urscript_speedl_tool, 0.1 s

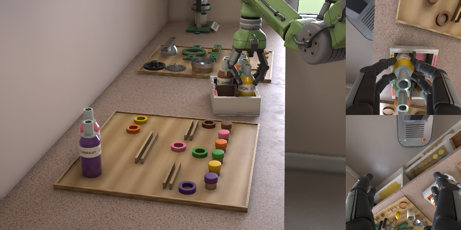R 480 371 1456, 0 100 0, -76 0 -65, 126, tips 18 -74 147, 18 74 147, -18 74 147, -18 -74 147. L 214 488 1376, 0 100 -1, -100 0 1, 27, tips 19 22 147, 18 -22 146, -18 -21 146, -18 21 146. Base. Camera 591, 0 40 92, 100 0 0

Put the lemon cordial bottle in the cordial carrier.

speedl(in_tool([0.000, 0.000, 0.000, 0.00, 0.00, 0.00]), a=5) # right
rq_move(0) # right
set_thumb([0.000, 0.000, 0.000]) # right
set_index([0.000, 0.000, 0.000]) # right
set_middle([0.000, 0.000, 0.000]) # right
set_ring([0.000, 0.000, 0.000]) # right
speedl(in_tool([0.003, 0.004, 0.009, 0.00, 0.00, 0.00]), a=5) # left
rq_move(229) # left
set_thumb([0.000, 0.000, 0.000]) # left
set_index([0.000, 0.000, 0.000]) # left
set_middle([0.000, 0.000, 0.000]) # left
set_ring([0.000, 0.000, 0.000]) # left
set_base([0.000, 0.000, 0.00])
